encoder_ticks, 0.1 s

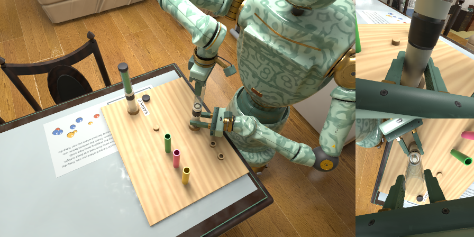R joints 130 26 -93 103 -105 112 -71, 484 -74 975, 0 0 -100, 93 37 0, 33. L joints 45 28 -69 115 -4 -25 -127, 488 -79 784, 55 -82 -13, -83 -55 -1, 33. Torso joints 171. Base. Camera 891 237 1568, -38 -39 -84, -74 68 2
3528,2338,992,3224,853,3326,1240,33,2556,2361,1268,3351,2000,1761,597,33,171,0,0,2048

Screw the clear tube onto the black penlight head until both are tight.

3512,2337,1009,3218,835,3349,1542,29,2558,2361,1266,3351,2002,1758,597,25,171,0,0,2048
